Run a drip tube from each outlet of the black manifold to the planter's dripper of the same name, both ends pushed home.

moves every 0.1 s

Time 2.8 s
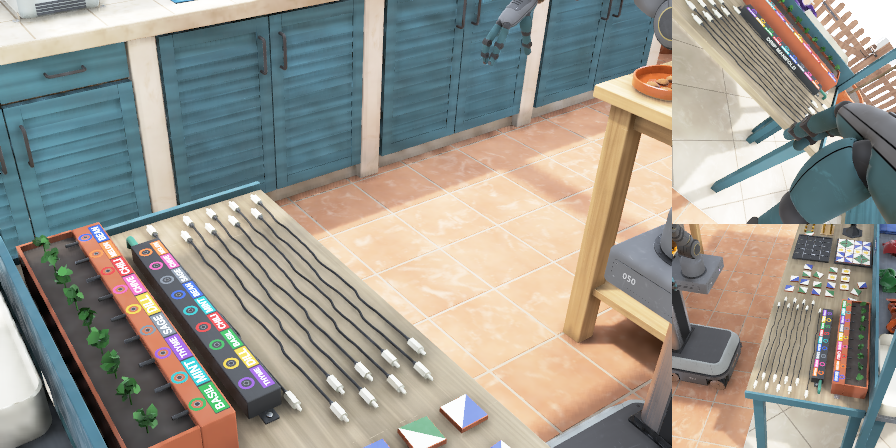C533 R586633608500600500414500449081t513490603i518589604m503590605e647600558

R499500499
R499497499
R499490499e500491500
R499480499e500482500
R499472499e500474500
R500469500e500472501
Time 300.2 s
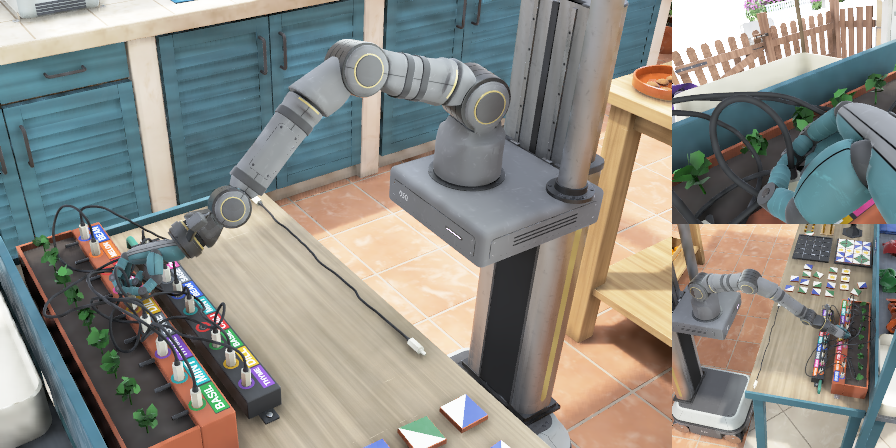C533 R419683480474555421405498530000t518534586i517541588m506537554e508617550

Rt497498503i499502502
R502518499t497497503m500500502
R503516499i499502503m500499503
R503515499
R503517499t498498503i500501502
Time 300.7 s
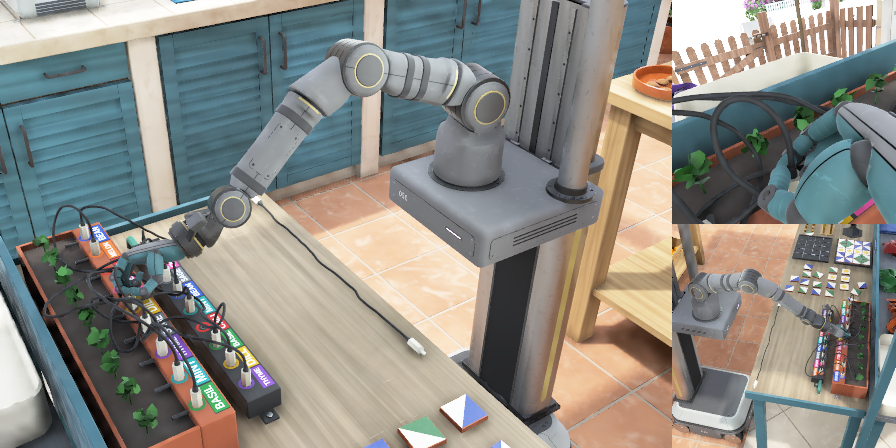C533 R419683480474555421405498530000t517533587i517542589m506536556e508617550

R503518499
R503520499
R502520499i499501502
hold
Rt498499503m500501499
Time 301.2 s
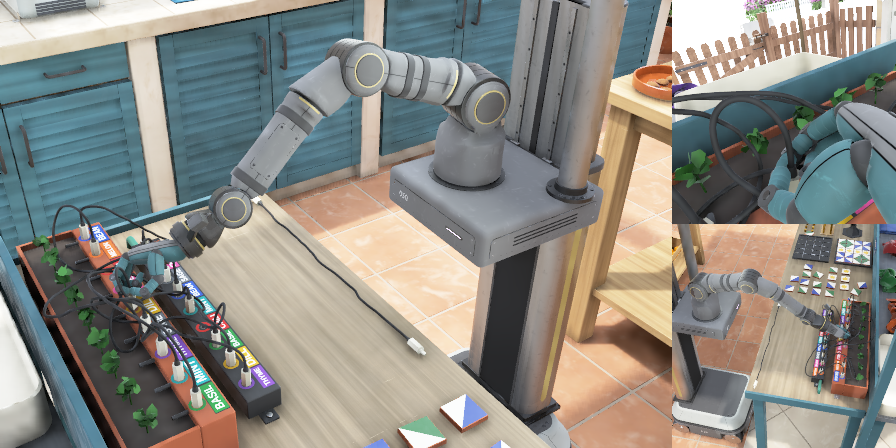C533 R420683480474555421405498530000t517533587i517542588m506536557e508617550

hold
Ri500500502
Rm500500499
Rt499499502
Rm500500499
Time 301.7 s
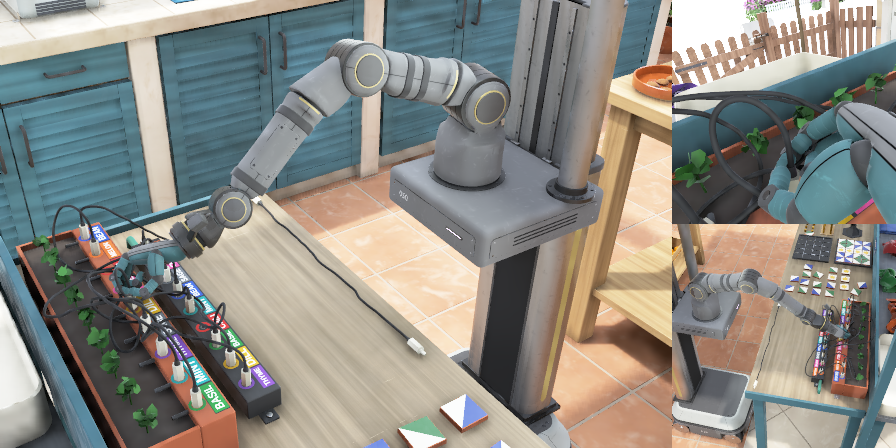C533 R420683480474555421405498530000t517534587i517542589m506537555e508617550

R502518499t498499502
R501510500
R500502500i499501502
R499500500t498497503i499503502m500500502
Rt498494503i498509502m500500505
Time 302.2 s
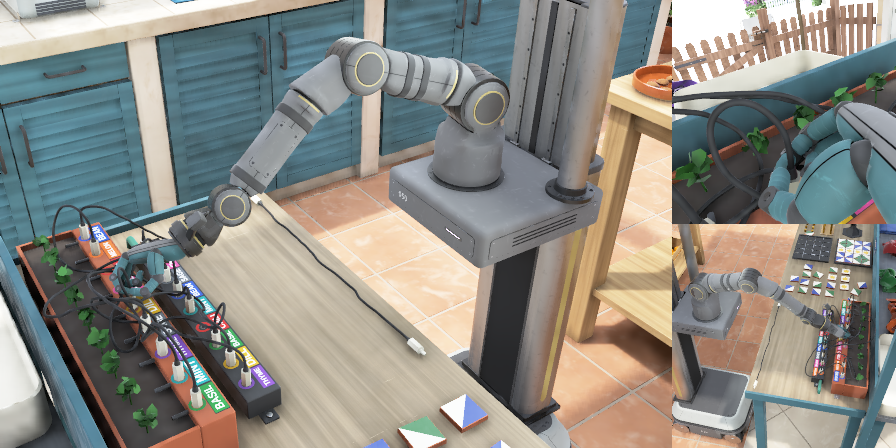C533 R420683480475556421405499530000t516533588i516543590m506537555e509616550

Rt499492503i498511502
R500502501t499493501i498511502
Ri499510502m499500502
Rt500498500i499504501m499499504
hold
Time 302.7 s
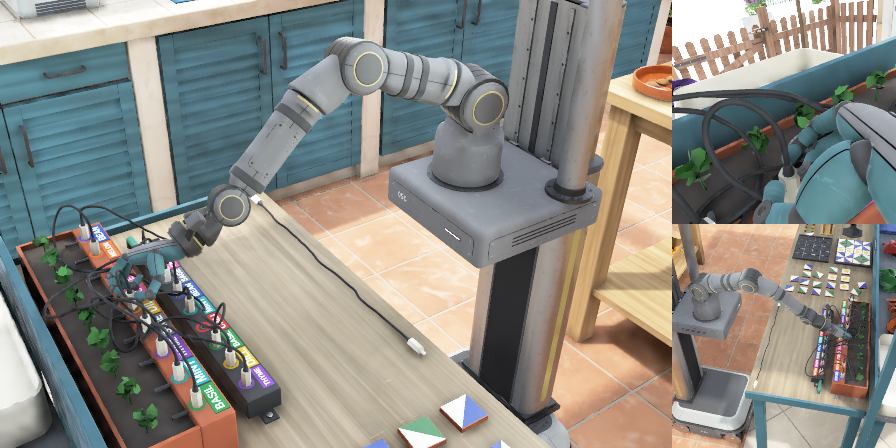C533 R420683480475556421405500530010t514524590i514556592m505536562e509616550

Rm500500503
R500498501
R500496501
R500495502
R500495502i500499499
hold
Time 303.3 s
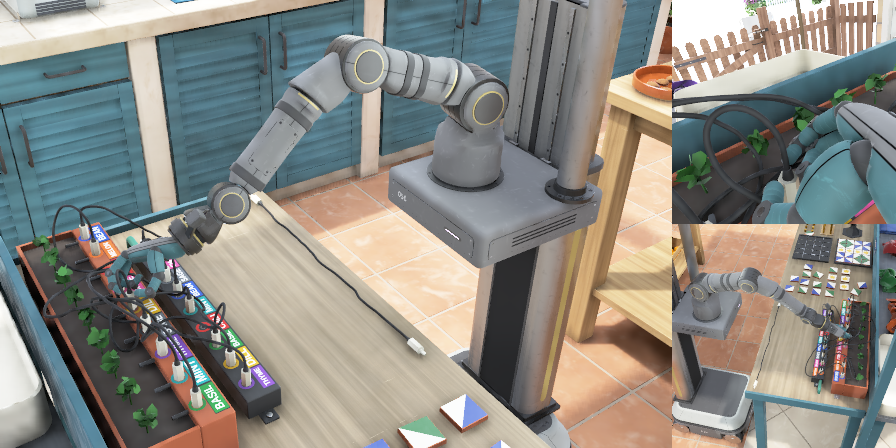C533 R420682480475556421405500530010t515524590i514556592m505537564e509615551

R500497501
Ri500499500m500500499
hold
hold
R499500502t500502500i500498500
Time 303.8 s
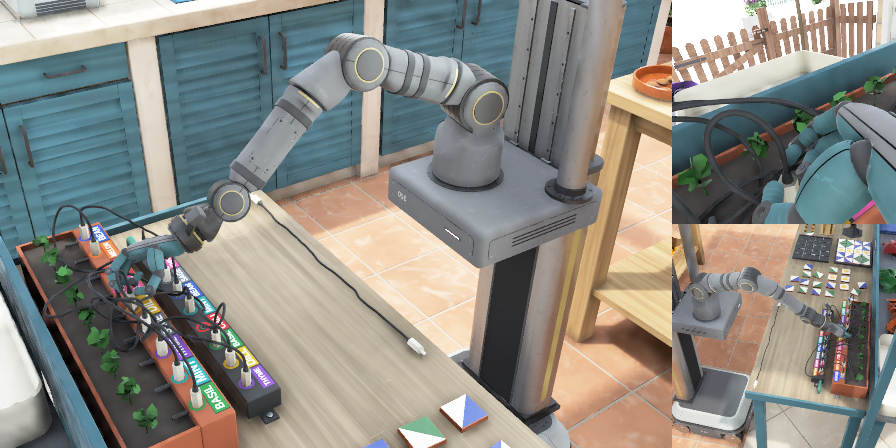C533 R420681481475556421405500530009t515524590i514555591m505536563e509614551

R499500503t500504500i501495500
Rt500504500
R500501502t500503500i501495500
R500502501t500502500i500496500
R500504501
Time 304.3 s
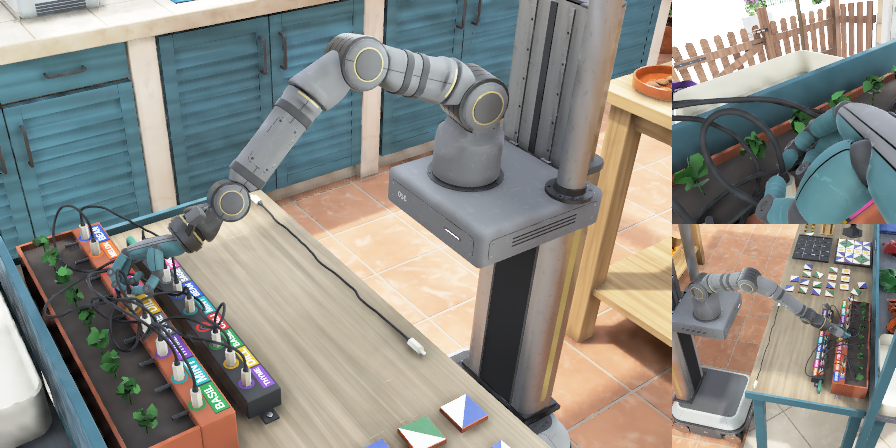C533 R420682481475556421405500530002t515528591i515549592m505536562e509614551

R500506500t500502500
R500507499t500501499i500497499
R501510498t501509495i502490495m500500498
R502513497t502516490i504484490m500500497
R503515496t502518489i504484489
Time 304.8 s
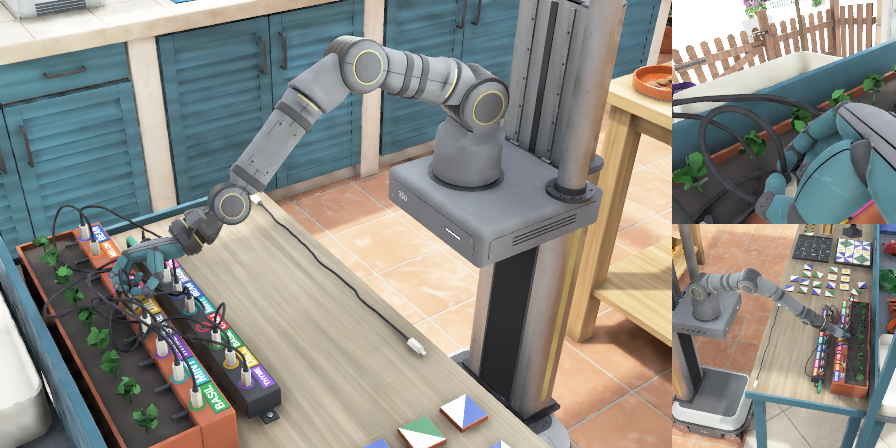C533 R419683481475555421405499530000t517532589i517543588m505536560e508616551

R503517497t501516490i502487492m500500497
R502519498t500511495i502491497m500500497
R502520498t500512495
R502521498t499513494i501490497m500500497
R502521498
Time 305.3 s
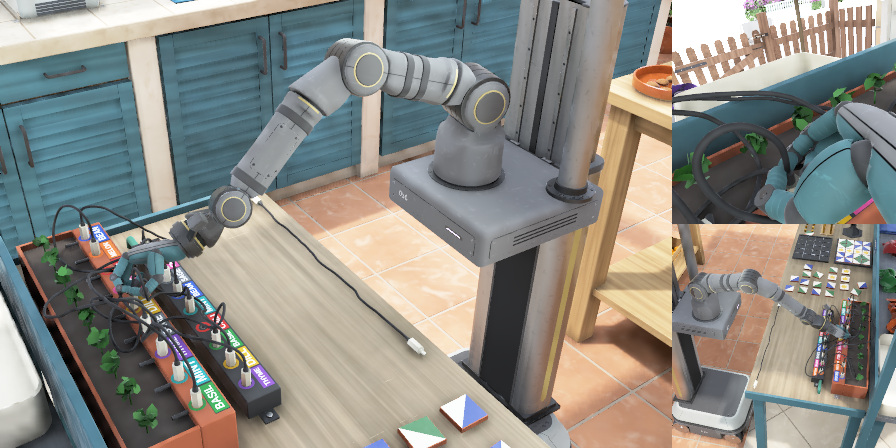C533 R419683481474555421405498530000t518532587i517542586m505536556e508617550

Rt498512495i501492498m500500497
hold
Rt498509496i501494499m500501498
Rt498507497i501495500
Rt497505498i500496501m500501499
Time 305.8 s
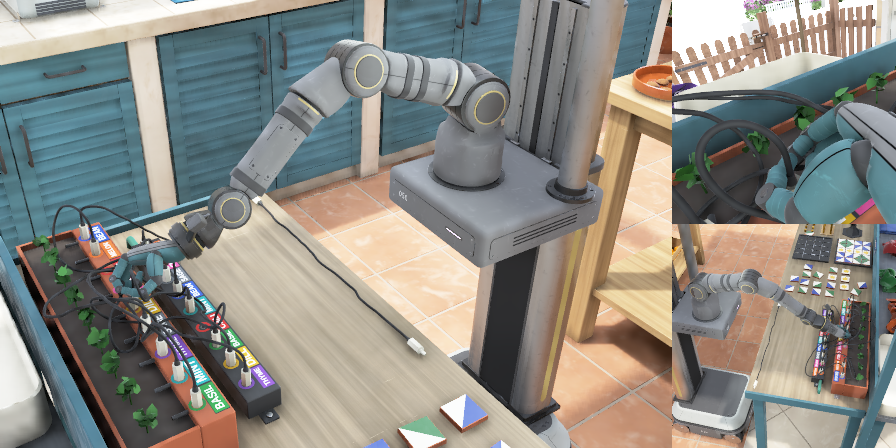C533 R419683480474555421405498530000t518533588i517541587m505537553e508617550

Rt497504499i500498502
Rt497503500i500499502
Rt497502500i500500503
Rt497501500
Rt496500501i500500502
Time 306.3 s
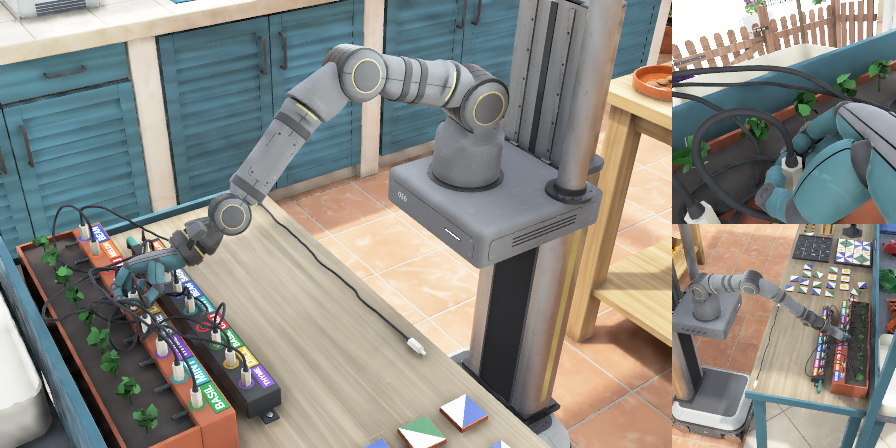C533 R420688479475556421405500530000t518533589i517544591m505538553e508619549

Rm500500501
Rt497500500m500500502
Rm500499503
Rm500499504
Rt497500500
R501502503i499498500m500500503
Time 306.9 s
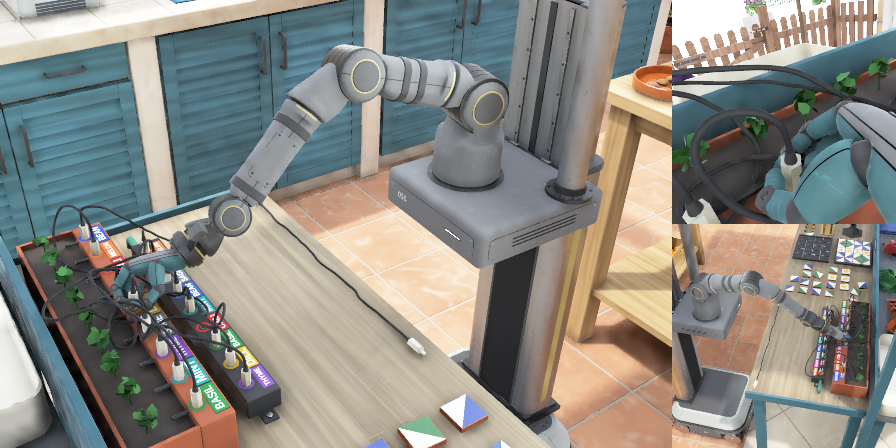C533 R420688479475556421405500530000t518532590i517544592m505536557e508619550

R502500503m500500503
hold
R502501502
R502503502m500500502
R501505502
hold
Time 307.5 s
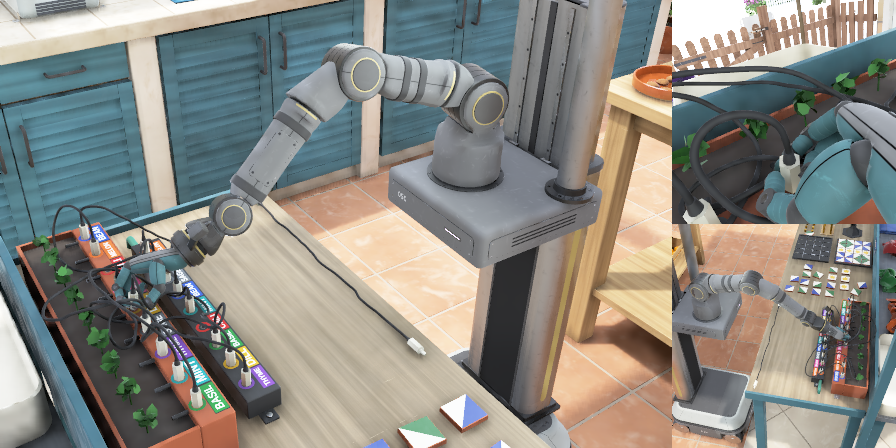C533 R420687480475556421405500530000t516531591i515545593m505536558e508618550

R501505502
Rm500501502
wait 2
R501502501
R500500500m500500502
Rt498500499i500500498
Rt498496499i499506498
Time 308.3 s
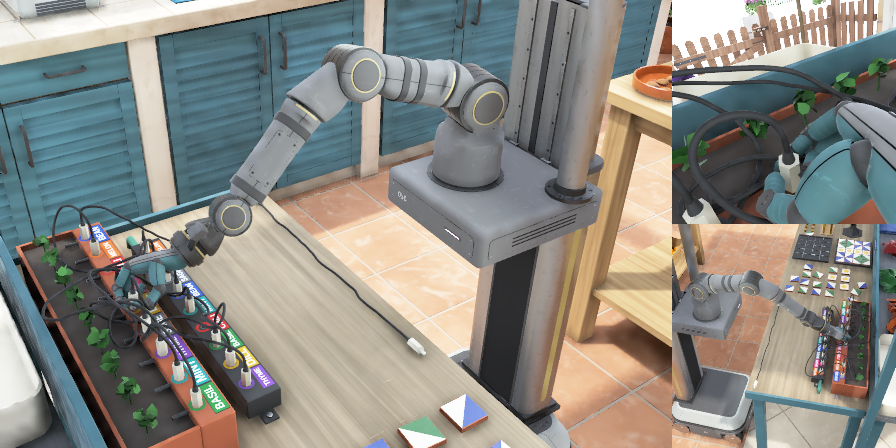C533 R420687479475556421405500530000t516530591i515545593m505536559e508619550

Rt498494499i499509498
Rt499495500i499508499m500500502
Rt499496500i499506500m500500503
R500499501i499505500m500500502
R499494502t500498500
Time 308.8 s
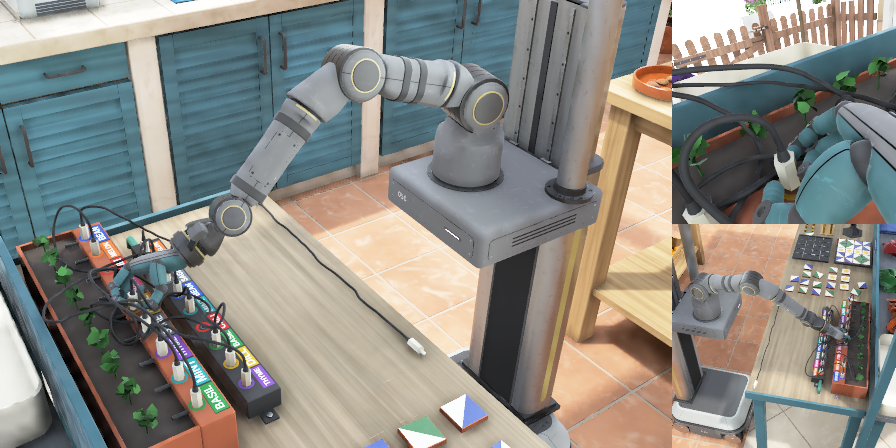C533 R420688479475556421405500530009t514524591i514555591m505536563e508619550

R499488503
R499484503t500499500
R499483503t500501500
R499487503i500499501
R499491502
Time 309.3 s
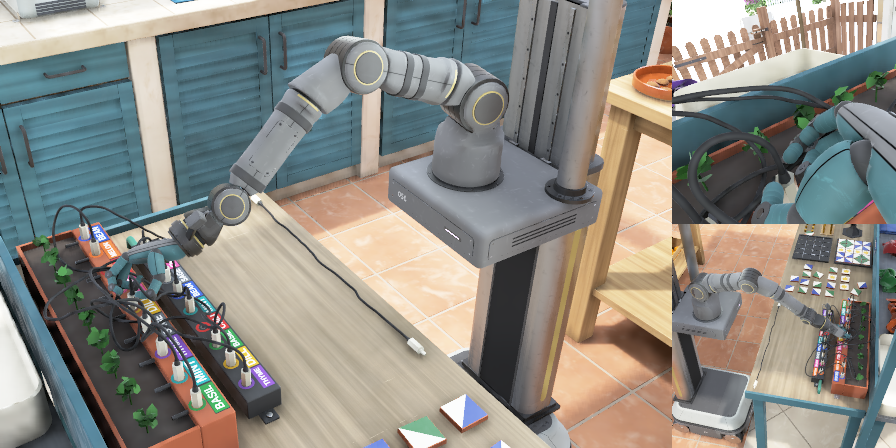C533 R420682480475556421405500530011t514523591i514557591m505536563e509615551

Ri500498500
hold
hold
Ri500499500m499500499
hold
hold
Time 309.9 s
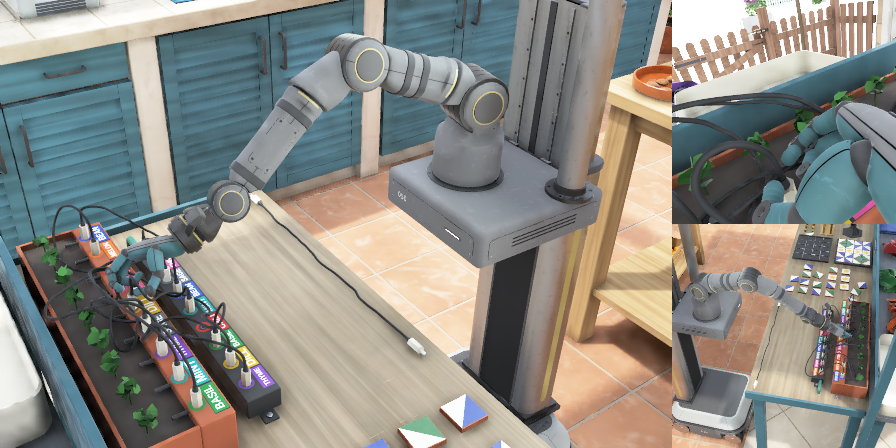C533 R420682480475556421405500530009t515524591i514555592m505536562e509615551

hold
Rm500500501
R500500501t500504500i501495500
R501500501
R501501501t500504500i500495500
Ri500496500
R500502501
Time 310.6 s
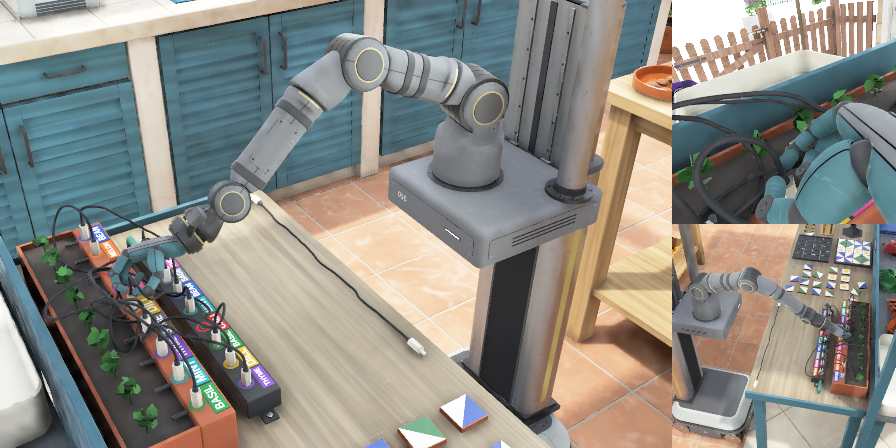C533 R420682481475556421405500530002t515528591i515549592m505536562e509614551

R500503501t500502500
R500505500t500501500
R500507500t500504498i501494497m500501499
R500509499t501511493i503487492m501500498
R501511499t501517490i504482488m501500497
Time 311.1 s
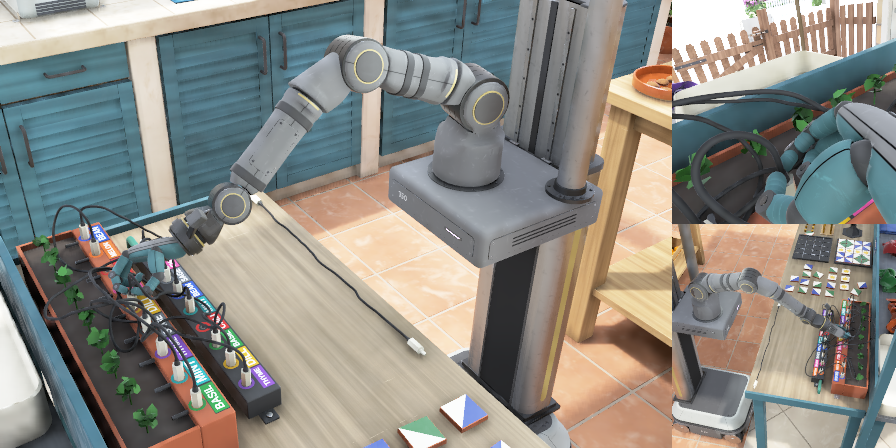C533 R420682481475555421405499530000t516530589i515547591m505536561e509615551

R502513499t501515491i504484489m500500497
R503516498t501513493i503485491m500500497
R502518499t500508496i502491495m500500497
R502522498t499506498i501493497
R502523498t499504499i501495498m500500497
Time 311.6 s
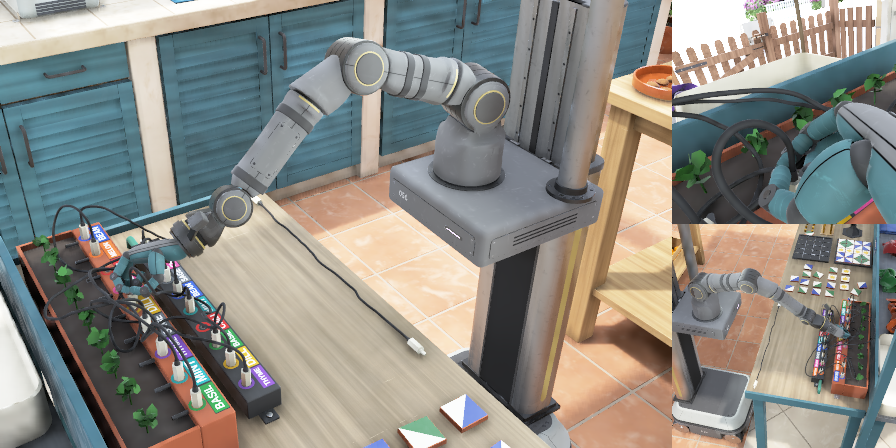C533 R420683480474555421405498530000t517534587i517543588m506536557e508616550

Rt499503500i500496499
Rt498501501i499497500m500500498
Rm500501498
Rt499500502i500498501
Rt499499502i500500501
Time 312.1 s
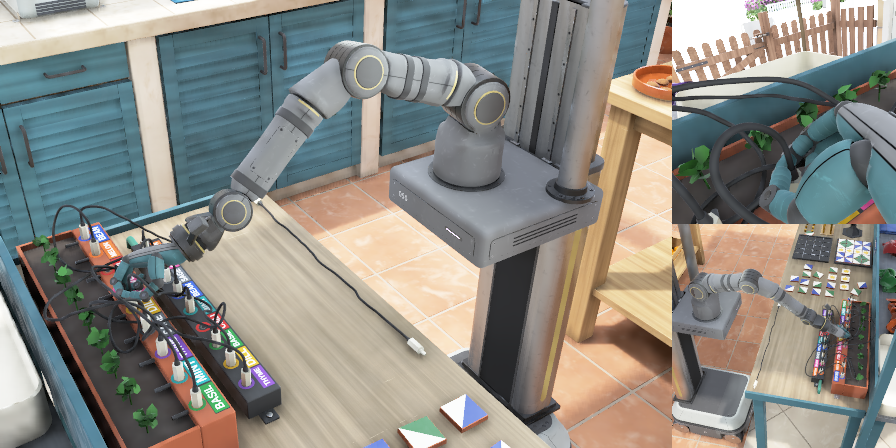C533 R420684479474555421405498530000t516534587i517542589m505537553e508617550

Rt499498502
R502517503i500501502m500500502
R500509501t499498503i499501502m500500503
R499502500t499498503i499502502m500500503
R499500500t499496502i499504502m500500503
Rt499493502i498509502
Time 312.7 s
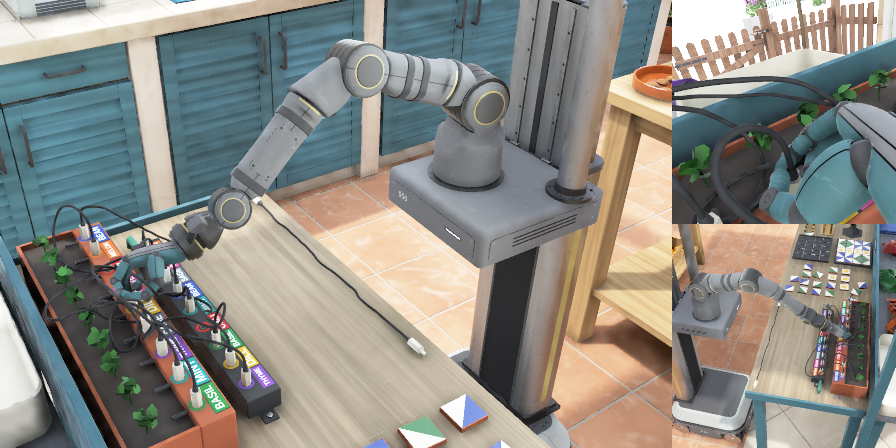C533 R420684479475556421404499530000t515532589i516543590m505537556e509617549

Rt499493502i498511502m500498504
Ri498511501m500499504
Rt500497501i499509501m500499503
Rt500498500i499504500m500500502
Ri500500501m500501502
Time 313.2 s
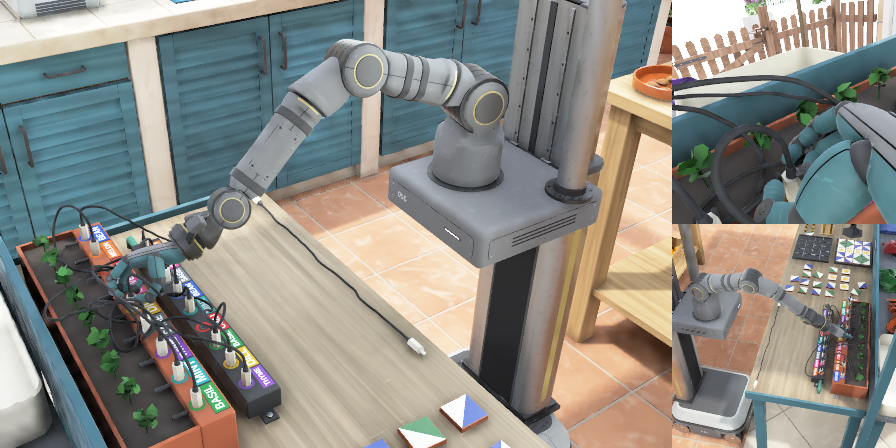C533 R420684479475556421405500530008t514525591i514556592m506535561e509617550

Ri500498500m500501502
R500498502m499501502
R500495505m499501502
R500493506
R500493507
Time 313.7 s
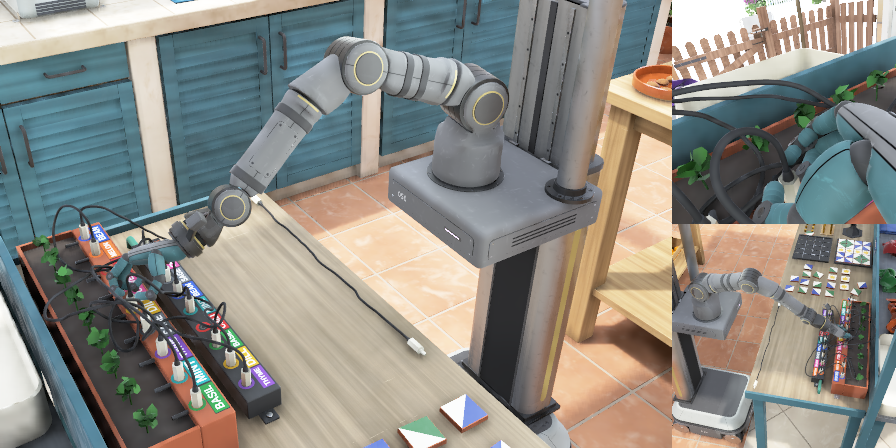C533 R420683480475556421405500530009t514524591i514555592m505536563e509615551

R500495505m500501501
hold
hold
R500499502
Rm501500500
hold
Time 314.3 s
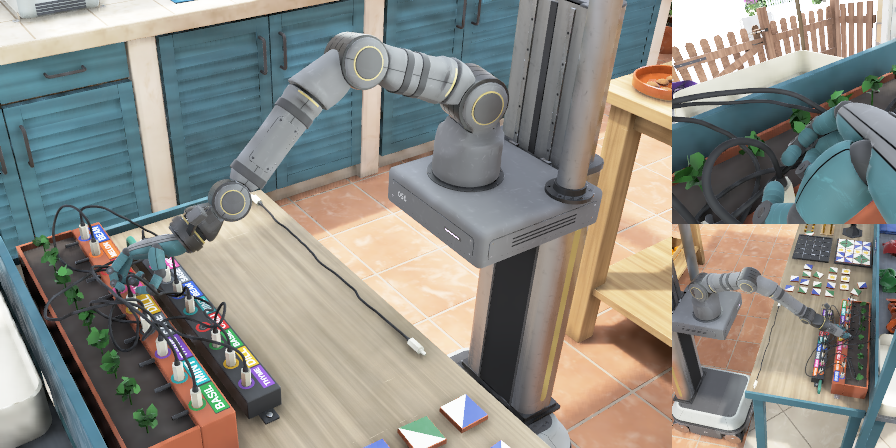C533 R420682481475556421405500530009t514524591i514555592m505537563e509614552

hold
hold
Rm500500499
hold
Rm499500499
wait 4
Rt500497500i500504500
R500500501i500505500
hold
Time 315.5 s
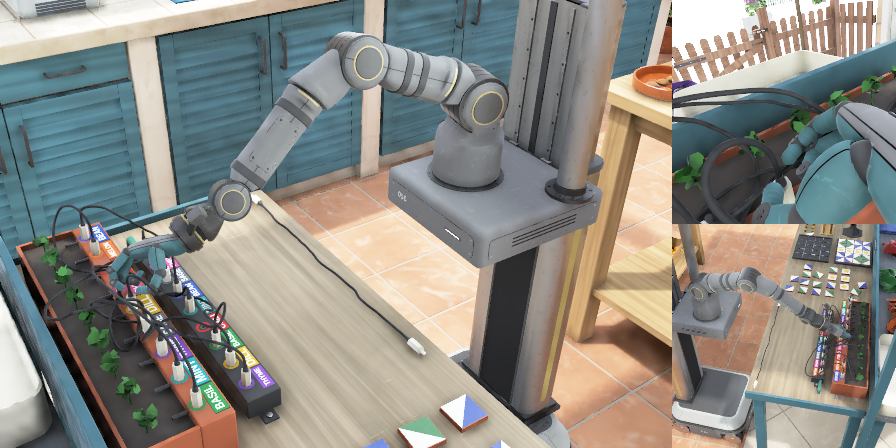C533 R420682482475556421405500530012t514522590i515557592m505537562e509614552

Ri499503499
R501498504
R502494510
R505487518t499494500i499508500
R507479525t498488500i498514499
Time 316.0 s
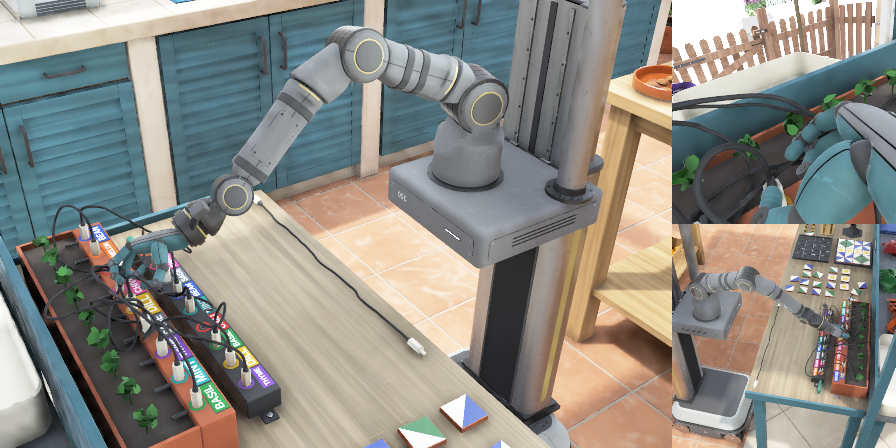C533 R421680484475556421405500530016t514520591i514560591m505537562e509612554

R509471531502499500500t499484506i498522505
R510464534506498501500i498520505
R512463538511496501500i500513505
R514465542516495502500i501498502
R516473546519493502500i501492501
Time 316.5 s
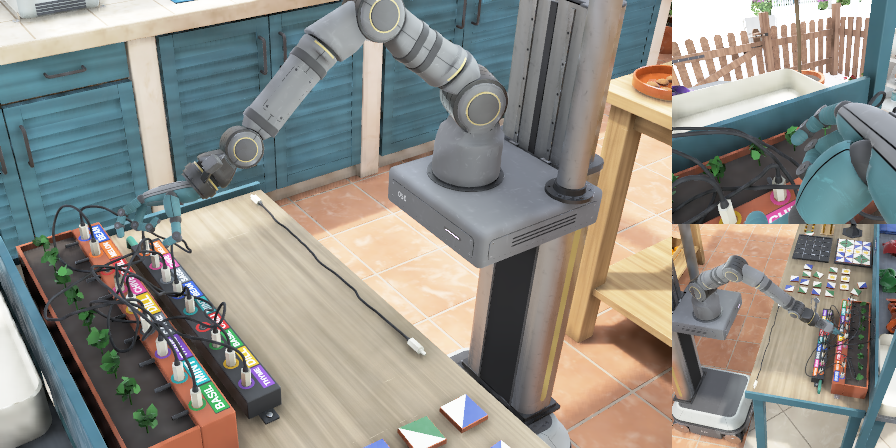C533 R426667500477565427403495526042t513504596i512581597m505537562e516598563

R517481549521493502500i501491500
R517489551522492502500i500495500
R518496552523492502500
R518500552523492503500
R519501552523492503500
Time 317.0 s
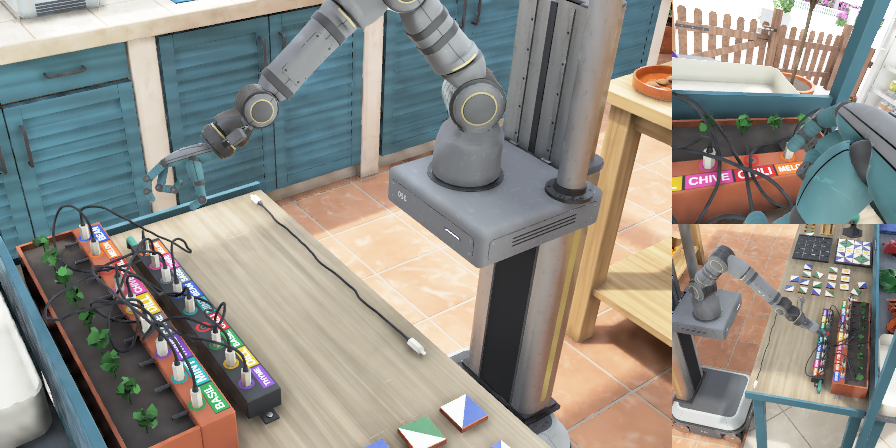C533 R433664521481583448402485512039t513504597i513575597m505537562e526587570

R519502552523492503500
R519502551523492502500
R518503551523492502500
R518503551523492502500
R518503552523492502500
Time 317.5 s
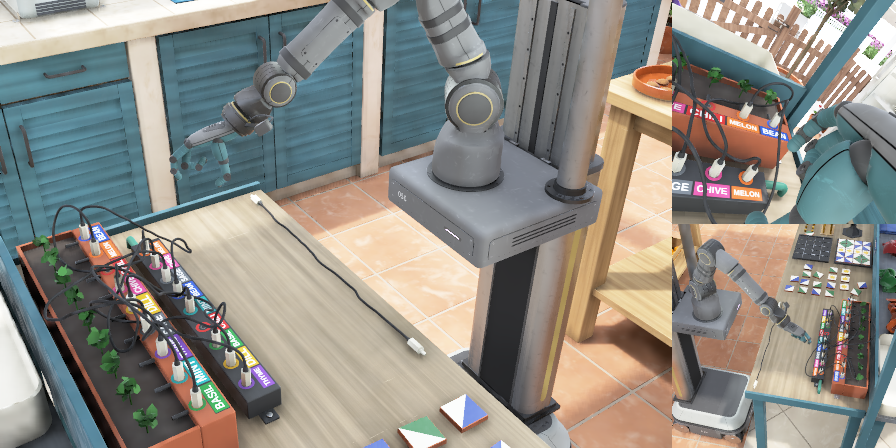C533 R441665542482595475402480495039t513504597i513575597m505537562e535582575

R519503552523492502500
R519504551523492503500
R519504551523492503500
R519505551523493503500
R519506551523493502500
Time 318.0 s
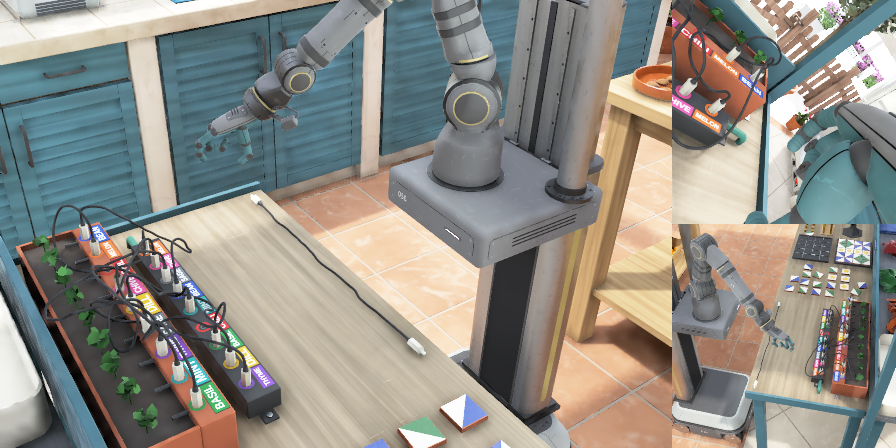C533 R449667564479598504404480478039t513504597i513575597m505537562e544578577

R519511550523492502500
R518516548523492502500
R517525545523492503500t499504495i500494494
R515533540523493503500t500510494i501489495
R513541534523493503500t500511495i501489496
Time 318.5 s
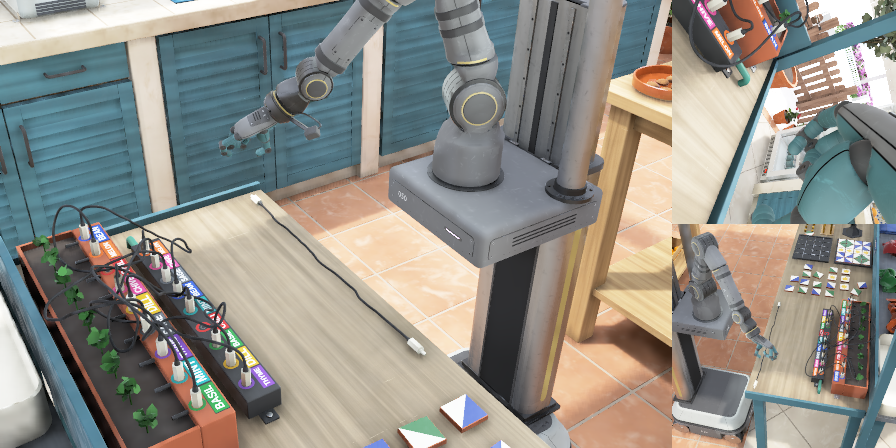C533 R455676583473591531408486463029t513511592i513567592m505537562e545578575

R510547528524493503500t501510498i501490499
R509549523523493502500t501505499i501494499
R508548519523493502500i501495499e455525478
R507542515521493502500i500498500
R505534511518494502500
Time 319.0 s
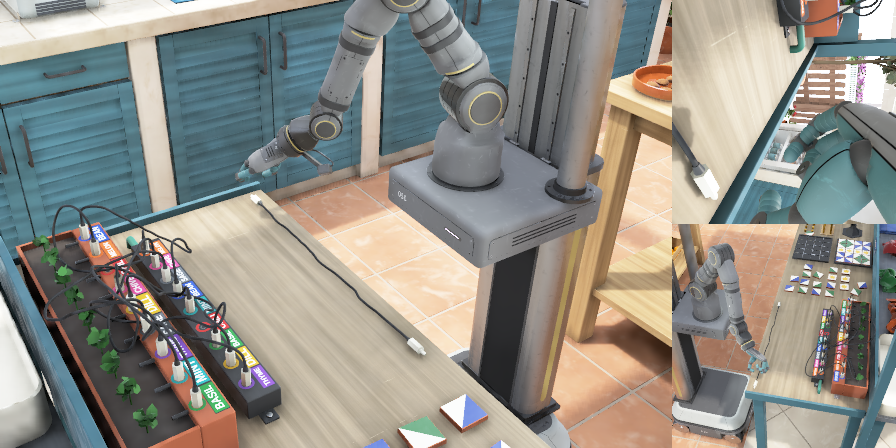C533 R459694592466577555413496451017t514518591i514558591m505537562e529586569

R503524507514495502500t500503500
Rt500502499i500497499
Rt501508498i502491497m500500498
Rt500501500i500499500m501500500
Rt500500501i499502501m500500501
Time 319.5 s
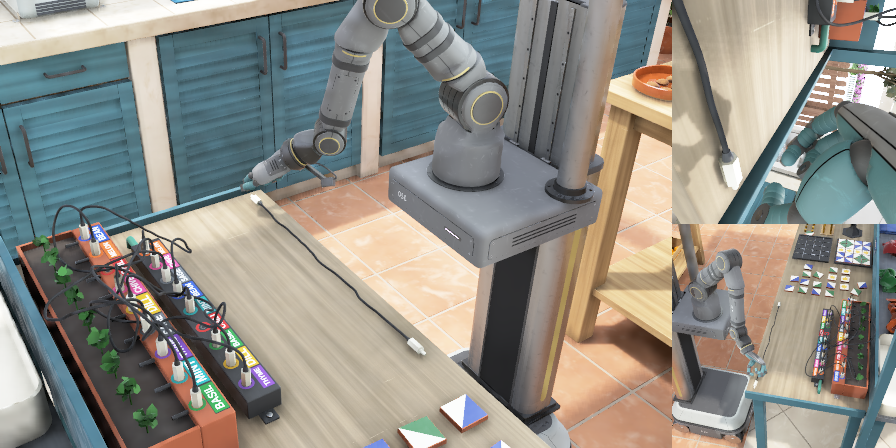C533 R459698594463570560415500448011t514522590i515554591m505537561e523591565

R500500500i499505501
hold
Ri500501500
hold
R499501499
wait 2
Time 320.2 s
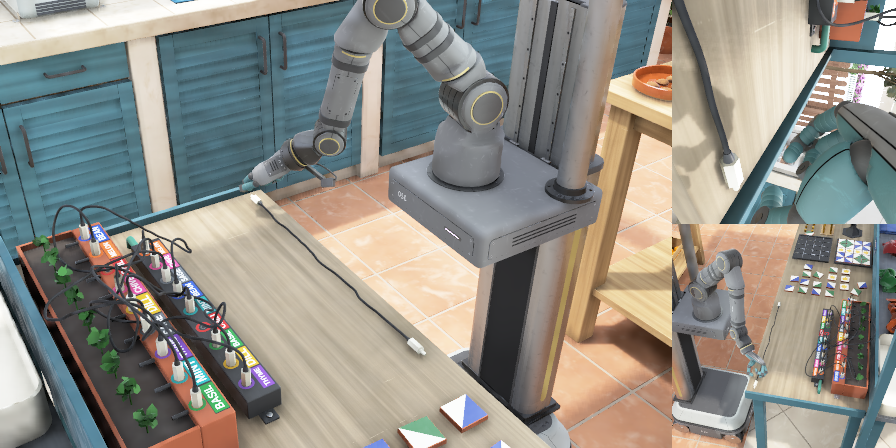C533 R459699594463571560415500448014t514521591i514558591m505537562e523591565

R500500500
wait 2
R499504501
R498510502500499500500
R497516504
R496520505500498500500
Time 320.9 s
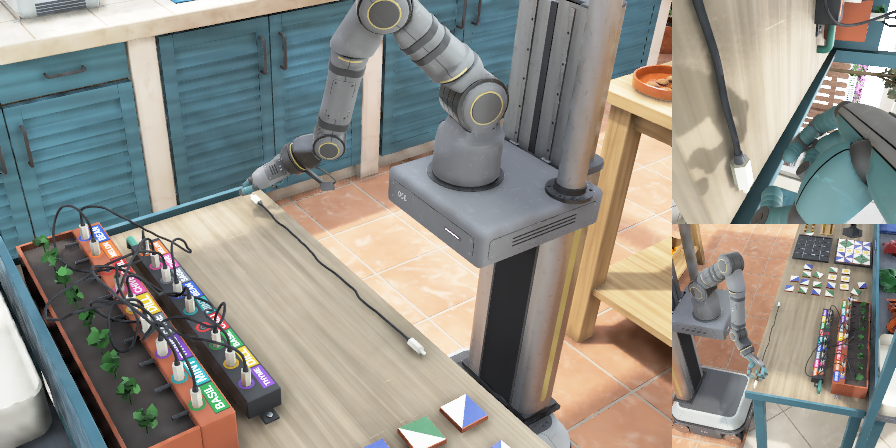C533 R459702594462571560415500447014t514521591i514558591m505537562e520593564

R497522505
R497521504500498500500
R498517502
R498512501t500503500i500497500
R499507500t501505500i501495500
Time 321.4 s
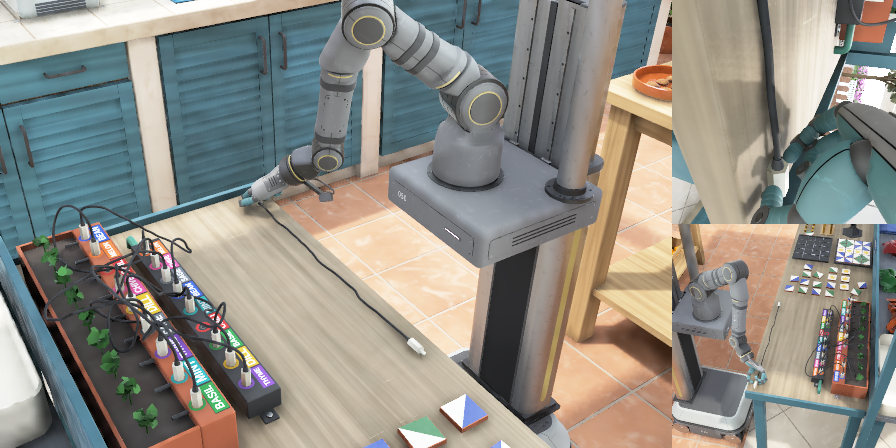C533 R458709596461571559416500446014t514521591i514557592m505537562e514600565

R500504500
Ri501495500
Ri501495500
Rt501502500
Rt501502500i501495500
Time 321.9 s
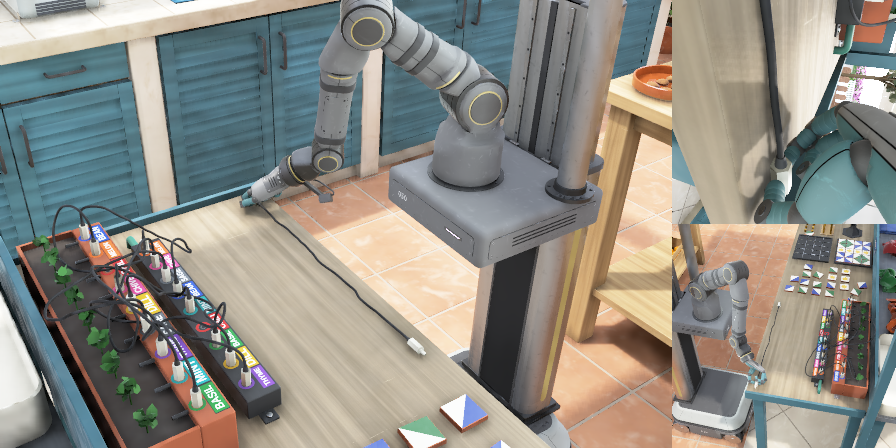C533 R457709595461570559416500445007t514526591i515553592m505537562e513600565

Rt501503500
Ri500495500
R501500501t501501499i500497499
R501495501t501507496i501492496m500500498
R500485500498501499500t502512493i503487492m500500497
R497472497494502499500t502513493i503487492
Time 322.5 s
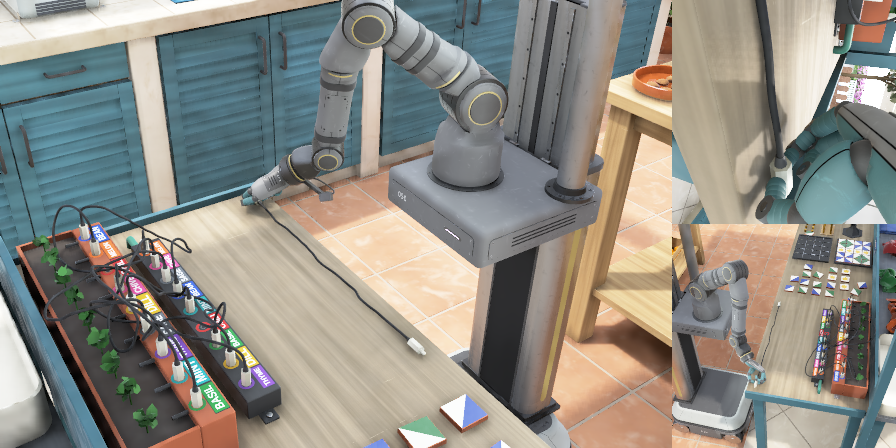C533 R458708596462571559416500446003t515528590i515550591m505537561e515599565

R494461492488504498500t501509496i502491496m500500497
R491453487484505497500t501506498i501494498
R488449482481506497500t500506498m500500497
R486447479479507497500
R484447477477507496500m500500497
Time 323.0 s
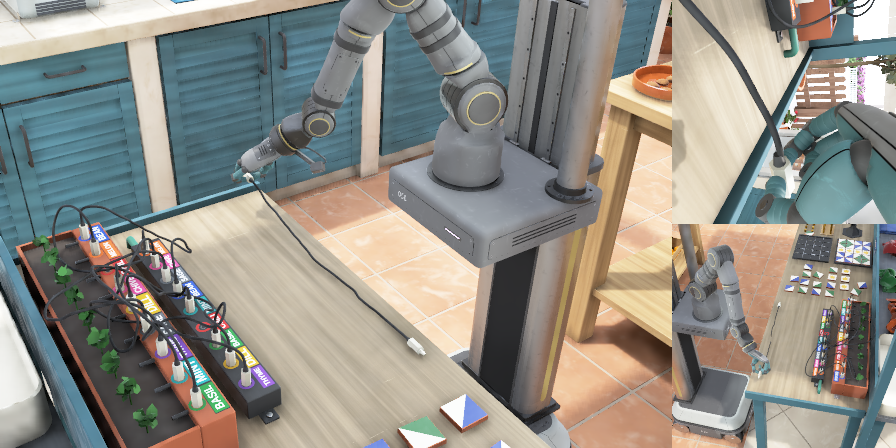C533 R454691590468583545412492452003t515528590i516549591m505537557e530585571

R483448476477508496500
R484451477478507496500
R485458479481507497500m501501498
R486463480483506497500t501507497i501492497
R485470478484506497500t501509496i501491496
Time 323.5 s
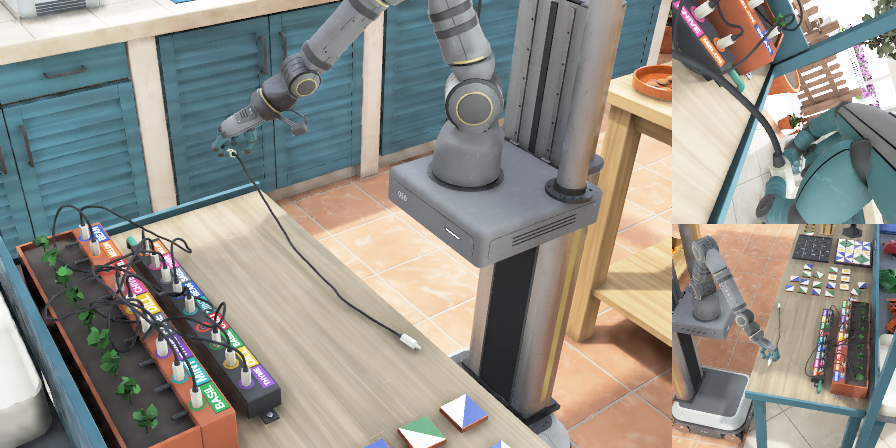C533 R449672579476595521408484464003t515528590i516549592m506537554e542579578

R482474474483506497500t501508496i501492496
R478477469482506498500t500509496i501491495
R473481462479507498500t501511495i502489494
R471486456478507498500t501513494i502488493e478515522
R469492452477507497500t502514493i503487492
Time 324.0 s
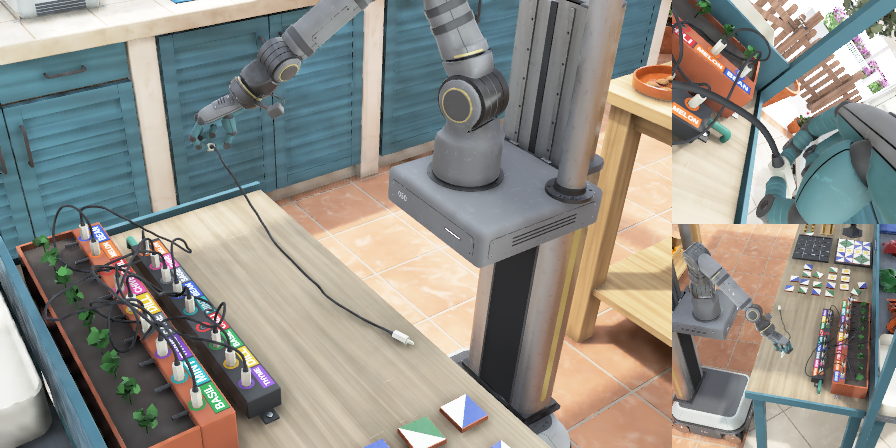C533 R440664566480598499404481478002t515528590i517549592m506538553e539582590

R468497450476507497500t502516491i501485490
R468499450476507497500
R468500450476508497500
R469500450477508497500
R469500450477508497500
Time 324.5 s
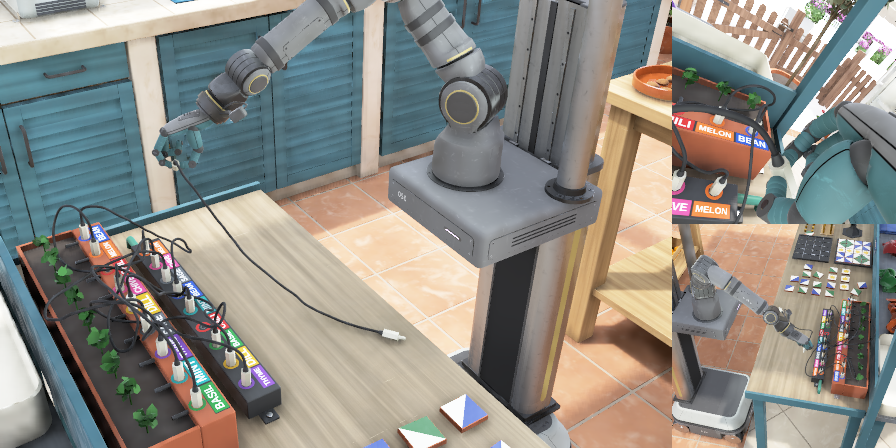C533 R427663545483594469402481495002t515529590i515549592m506538553e526590590

R469500450477507497500
R468500451477507497500
R468499451477508496500
R468500451477508496500
R469502451477508497500
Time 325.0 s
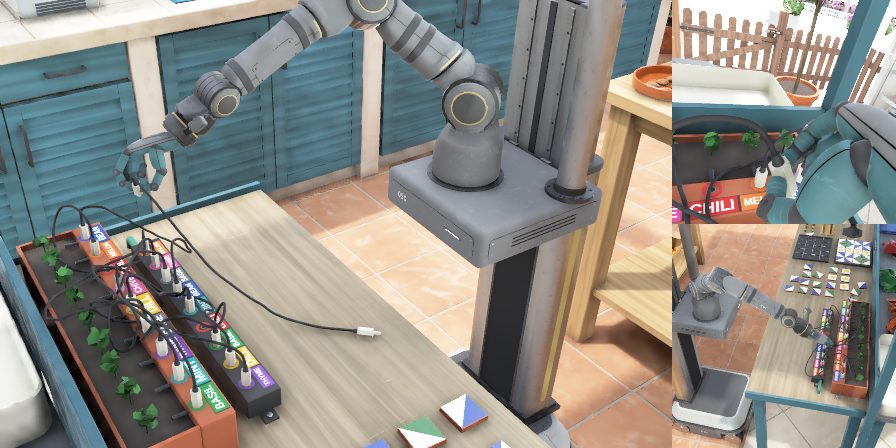C533 R415662524483580442401487510002t515529590i515549592m506538553e513600584

R470507452477508497500
R473518457477508497500
R478531465478507497500
R485540477481506498500
R492544488484506498500
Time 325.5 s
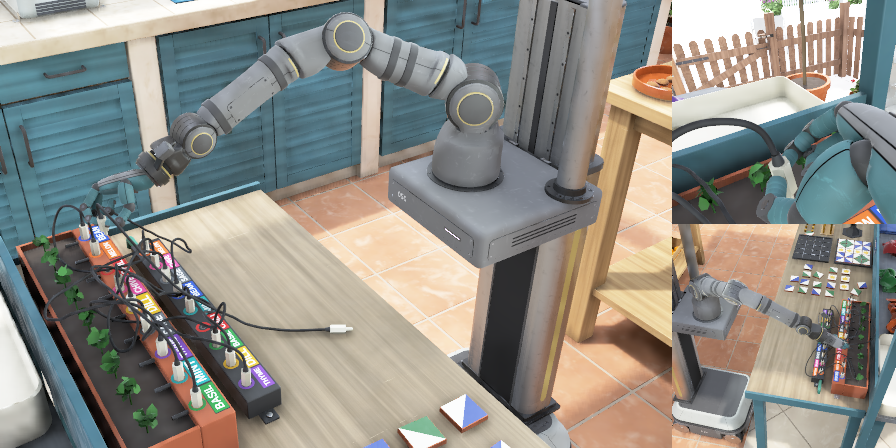C533 R404670507480560423403497523002t515529590i515549592m506538553e503616575

R497538495489504499500
R500529499t501512494i502488493m500500499
R500517500t501507497i502492496
R500508501i501492496
hold
